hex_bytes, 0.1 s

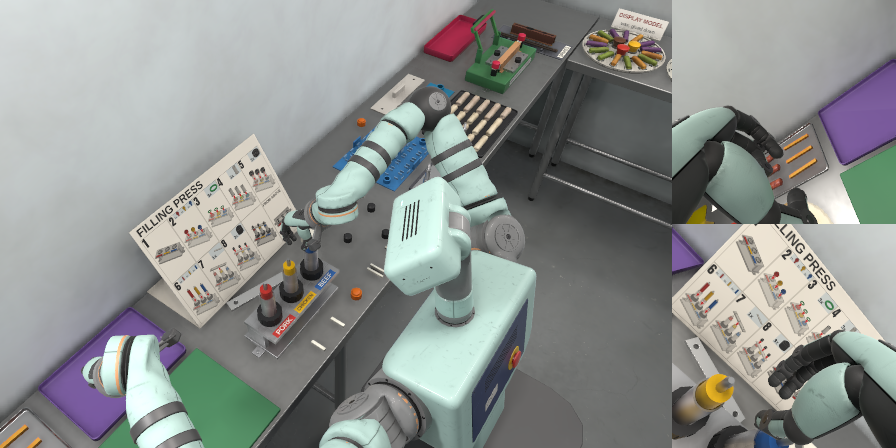R -87 937 783, -1 100 1, -81 -2 59, 21, tips 13 23 105, 20 57 105, 5 56 105. L -359 847 395, 0 100 0, 94 0 -35, 21, tips 14 -16 90, 14 -62 92, 5 -37 63. Base. Camera 1181, 0 75 67, 100 0 0

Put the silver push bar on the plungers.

800800800800800800BC4800800800800800800800800800800800800800800800BE9800800800800800800800800800800800800
